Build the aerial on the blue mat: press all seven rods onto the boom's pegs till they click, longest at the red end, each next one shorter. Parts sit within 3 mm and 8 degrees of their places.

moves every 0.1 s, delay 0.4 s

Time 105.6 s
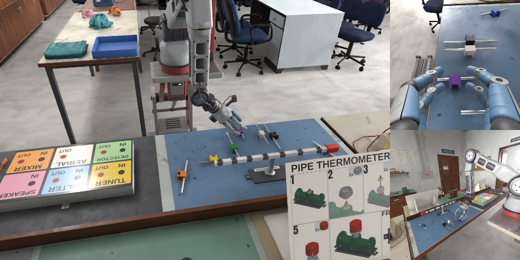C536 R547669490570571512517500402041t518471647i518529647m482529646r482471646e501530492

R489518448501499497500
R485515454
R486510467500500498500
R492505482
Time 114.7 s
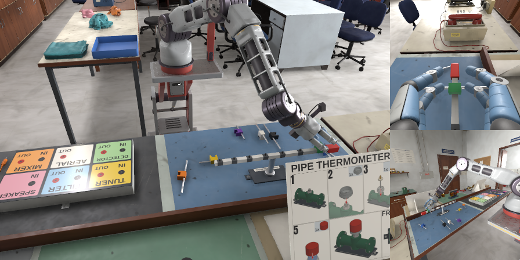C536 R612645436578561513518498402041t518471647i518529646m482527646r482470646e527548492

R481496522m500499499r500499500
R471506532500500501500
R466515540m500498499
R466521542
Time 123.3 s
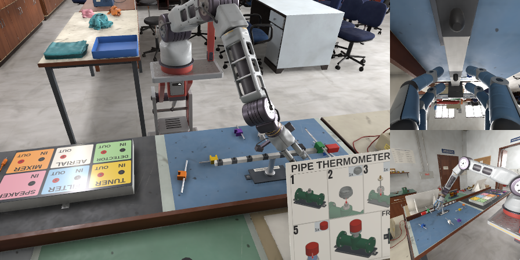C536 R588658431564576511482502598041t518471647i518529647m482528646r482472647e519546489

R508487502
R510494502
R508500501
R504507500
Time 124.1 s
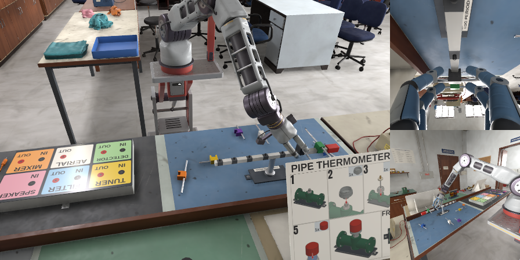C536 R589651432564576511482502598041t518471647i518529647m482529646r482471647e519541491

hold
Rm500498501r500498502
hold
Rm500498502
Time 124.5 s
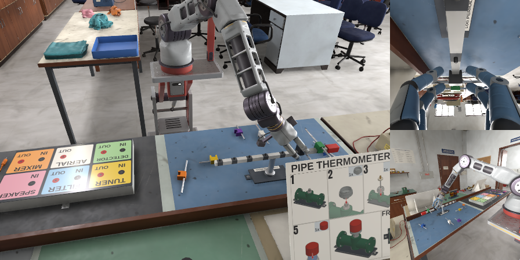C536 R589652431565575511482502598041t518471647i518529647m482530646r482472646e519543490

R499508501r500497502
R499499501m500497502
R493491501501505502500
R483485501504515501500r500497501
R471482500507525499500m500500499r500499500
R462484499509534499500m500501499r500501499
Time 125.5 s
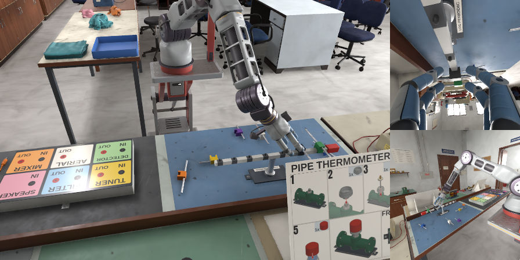C536 R583647431566575502501496600041t518471647i518529647m482528648r482469648e514534493

R454496497510542502500
R454498497510543502500
R456500496509542502500
R458503495509540501500
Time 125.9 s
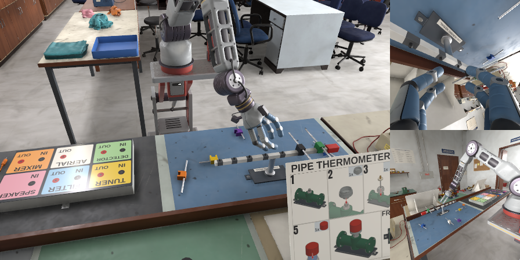C536 R563642430560576475556482581041t518471647i518529647m482529647r482471647e506520501

R463503494508535501500
R476502496505524501500
R487501497503514501500
R491502498502509500500
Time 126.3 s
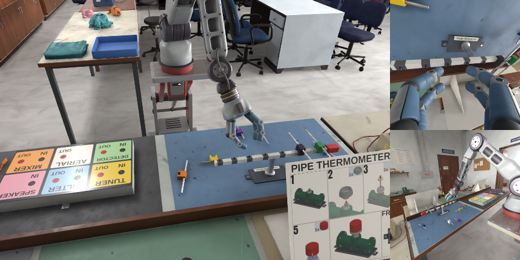C536 R543641429537582456592475530041t518471647i518529647m482529647r482471647e503512508

R491502499502509500500
R491502499503509500500
R492502498502509500500
R491502498502509500500
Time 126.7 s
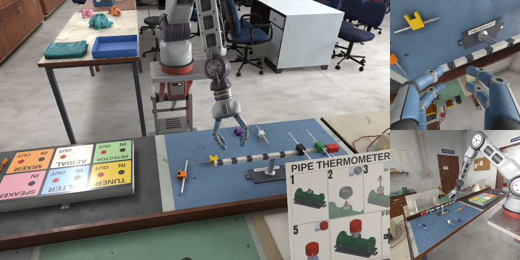C536 R531642427520586453596474492041t518471647i518529647m482529647r482471647e502511509

R490502499502510500500
R488502499503512500500
R480506498505521499500
R472509497508530498500
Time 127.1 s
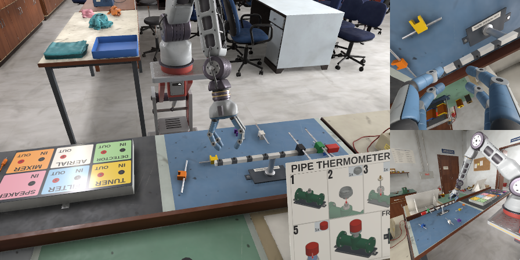C536 R527643427514588454594474479041t518471647i518529647m482529647r482471647e502511509

R466513496511536496500
R463516496513540495500
R461519496514543493500
R462521496515543492500
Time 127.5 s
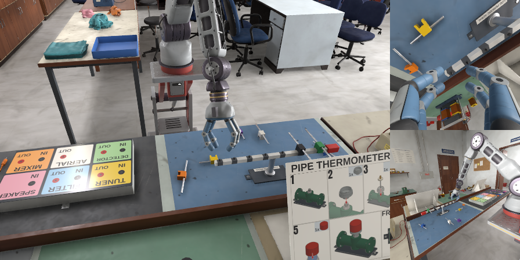C536 R521645427506590457588475459041t518471647i518529647m482529647r482471647e501512508

R465524496515541491500
R470526496514537491500
R477524497511527493500
R486519498507516495500
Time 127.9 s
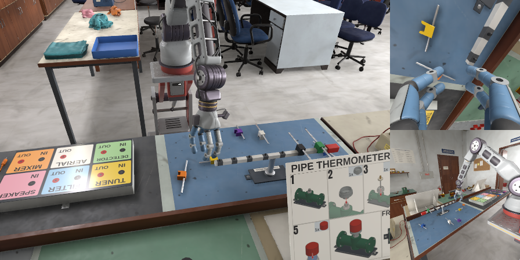C536 R506652426493596474549481415041t518471647i518529647m482529647r482471647e497517501

R493513500503508498500
R497507500
R500503500500501500500
hold
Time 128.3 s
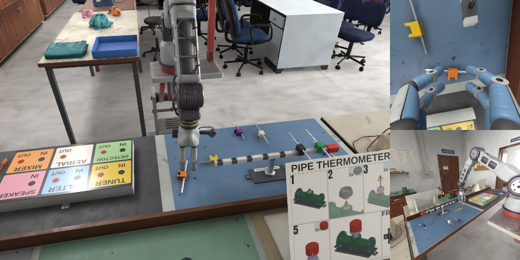C536 R493662425498600497498497400041t518471647i518529647m482529647r482471647e488528491

hold
R500501500
R500509501
R500517502500499500500
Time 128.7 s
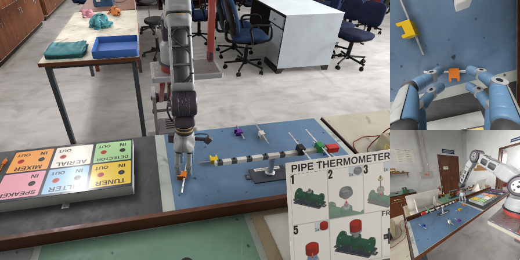C536 R492666425500600500490500400041t518471647i518529647m482529647r482471647e487531488

R500521502
R500520501t500502500i500498500m500498500r500502500
R500516500t500506500i500495500m500494500r500505500
R500512500t500509500i500492500r500509500
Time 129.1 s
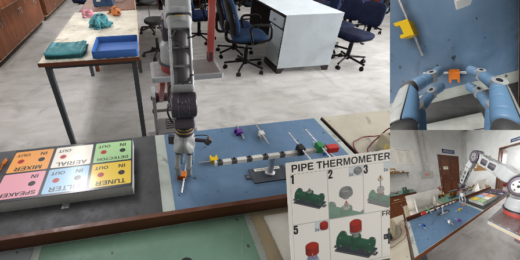C536 R492668426500600500490500400041t518471647i518529647m482529647r482471647e487532488

Rt500505500i500495500m500495500r500505500
R500503499t500505500i500495500m500494500r500505500
Rt500501500i500498500m500498500r500502500
Rt500505498i500493498m500493498r500508498
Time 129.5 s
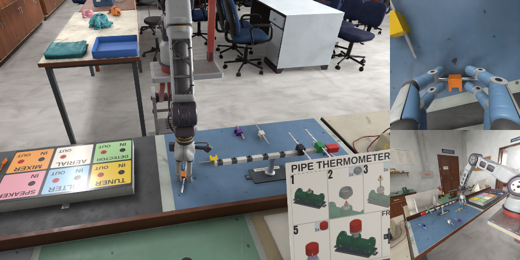C536 R492676426500600500491500400035t518475647i518526647m482526647r482474647e487537485

Rt500510496i500485495m500485494r500516494
Rt500516494i500478491m500477490r500524490
Rt500513495i500481492m500476490r500524490
Rt500507497i500490496m500478491r500523491
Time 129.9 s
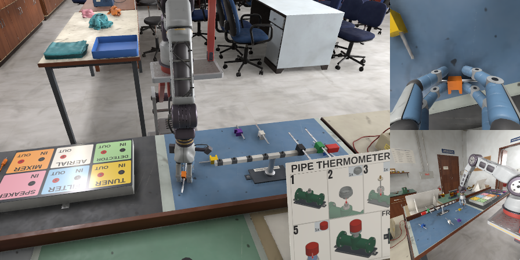C536 R492677426500600500491500400024t518480647i518521646m482521647r482479647e487539484

R500499500t500489504i500513506m500498501r500501501
R500497500500500498500
R500495501500499495500t500491504
R501494501500497490500i500506502m500496500r500503500
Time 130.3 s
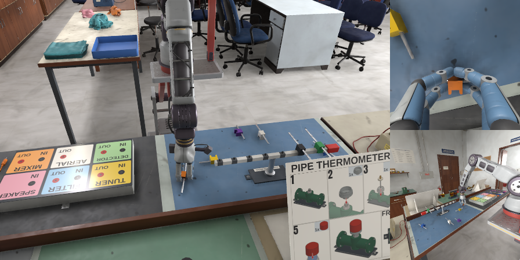C536 R492677426500600500491500400000t518493642i518504640m482519646r482481646e487539484

R503494500500495485500r500504500
R506494500500493479500m500495499r500505499
R509494500500492474500
R511493501501492470500m500495498r500506498
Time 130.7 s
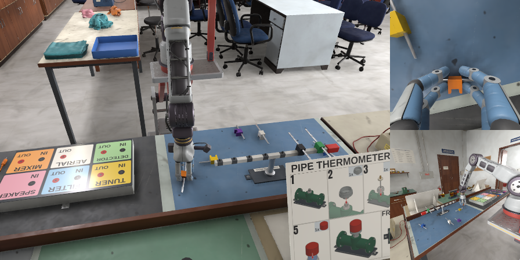C536 R492676426505600500492500400018t518482646i518516646m482520647r482479647e486538484

R512493501502491468500m500494498r500506498
R511495502503491469500r500507498
R509496503503492472500m500494498
R505499504503494479500m500493498r500507498
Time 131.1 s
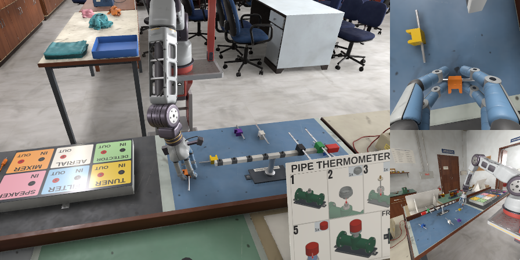C536 R496673426536593501502501400019t518482647i518518647m482520648r482479648e477538484

R501502503502496486500m500493497r500507497
R500503502501498492500r500508497
R500502501m500492497
Rr500508497
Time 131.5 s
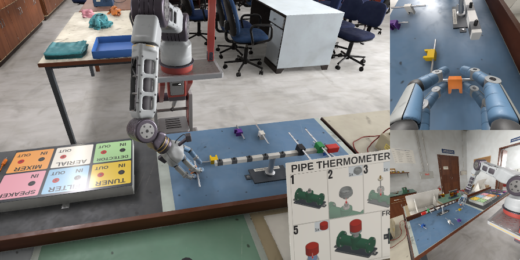C536 R501670427569571510515500401019t518482647i518518647m482520647r482480648e467549480

Rr500509497
Rm500491497
Rr500509497
R499501500m500490497
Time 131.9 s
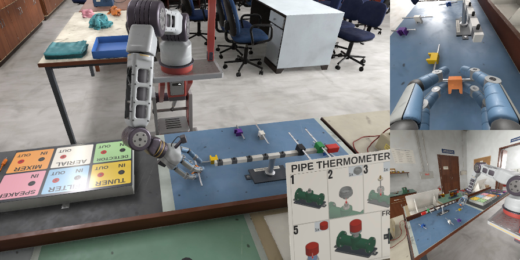C536 R501670428576564513517500401019t518482647i518518647m482520647r482480647e463555478

R497504499r500510497
R495508499
R492508498m500489497
R490506498t500498500i500502500m500491497r500509497
R492504499t500495500i500506500m500495497r500505497
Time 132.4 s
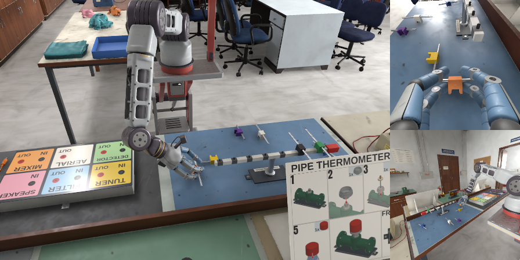C536 R501671428576564513517500401019t518482647i518518647m482520647r482480647e463555478

R496504499t500491500i500509500m500500498r500501498
Rt500491500i500509500m500503498r500497498
Rm500504499r500496499
Rm500505500r500495499
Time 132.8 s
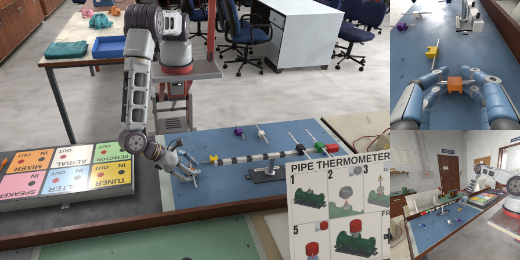C536 R497674428576564513517500401021t518481647i518519647m482520647r482480647e461558477

Rm500506501r500494501
Rt500502500i500498500m500501502r500499502
R499500500t500506500i500495500m500498502r500504502
R498500500500499500500t500506500m500496501r500509501
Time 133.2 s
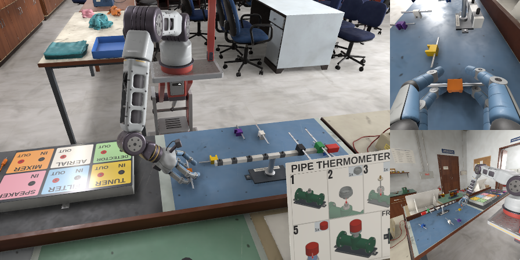C536 R497674427576564513517500401040t518472647i518528647m482523645r482477645e460559477

R498500500t500505500i500495500m500495500r500505500
Rt500505500i500495500m500494500r500505500
Rt500505500i500495500m500494500r500502500
Rt500503499i500496499m500495499r500505499
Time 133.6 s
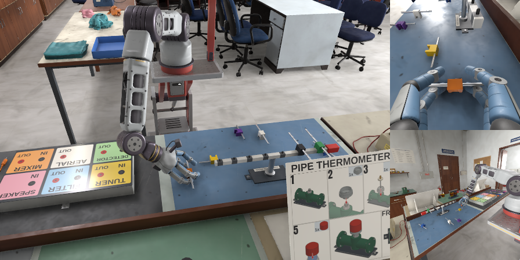C536 R497674427576564513517500401034t518475647i518526647m482526647r482476647e460559477

Rt500506497i500490496m500488495r500513495
Rt500501500i500499500m500496499r500502499
Rt500499501
R500499500i500503502m500496500r500502500
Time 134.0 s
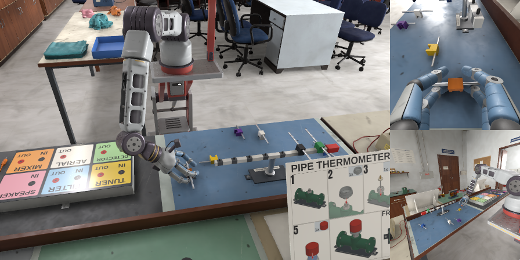C536 R496674427576564513518500402023t518481647i518520647m482522647r482480647e460559477

R501495500m500495500
R503489500m500495499
R509476500m500494499r500505499
R518465501
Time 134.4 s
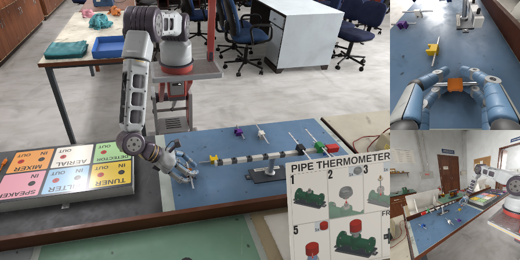C536 R496674427576564514518500402019t518483646i518517646m482521647r482480647e460559477

R528456502m500494498
R536454502r500506498
R542455502m500494498r500507498
R546460502m500494498
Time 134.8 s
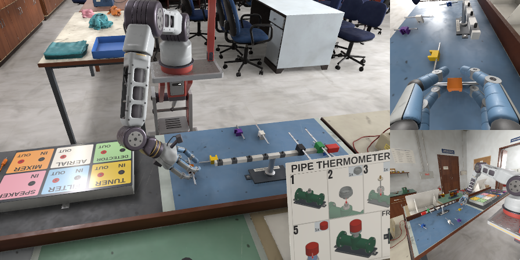C536 R499667427576564513518500402020t518482647i518518647m482520647r482479647e461555478

R550465502m500493498r500508498
R553469502
R556474502m500493497r500509497
R558479502
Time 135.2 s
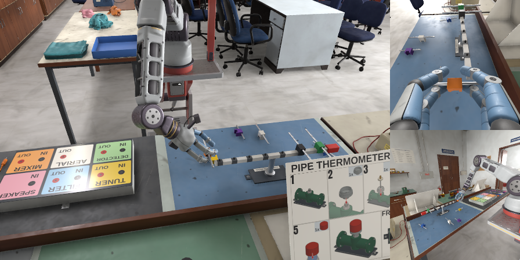C536 R515648428575564514518500402020t518482647i518518647m482520647r482479647e471540483

R560487503m500492497r500509497
R560494503500501500500r500509497
R561502503m500491497r500510497
R559510502
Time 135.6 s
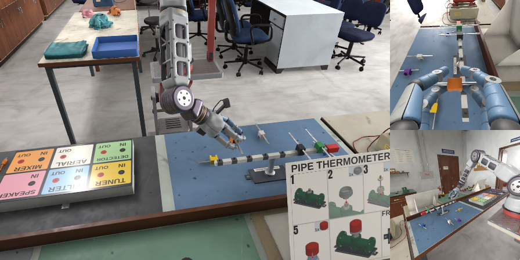C536 R537636429575564514518500402020t518482647i518518647m482520647r482480647e484531488

R550519502m500490497
R538523502r500511497
R522521502
R511516501m500489497
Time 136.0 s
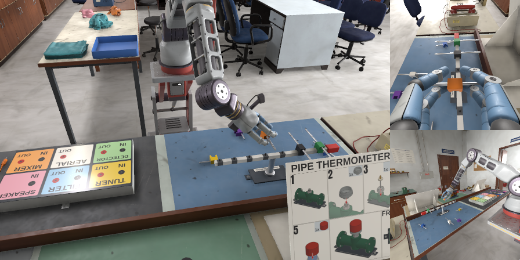C536 R563634430575564514518500402020t518482647i518518647m482520647r482480647e498530491

R503509500r500511497
R501505500
Rr500512496
Rm500488496
